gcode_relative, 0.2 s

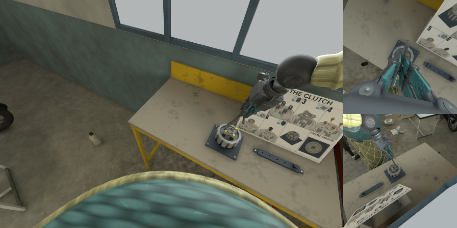R 554 -226 282, 24 14 -96, -14 -98 -17, 8. Base. Camera 125 12 728, 63 10 -77, 16 -99 0

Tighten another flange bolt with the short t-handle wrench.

G91 G1 X0.0 Y0.0 Z0.0 A-0.3 B0.5 C-0.3 S0.4
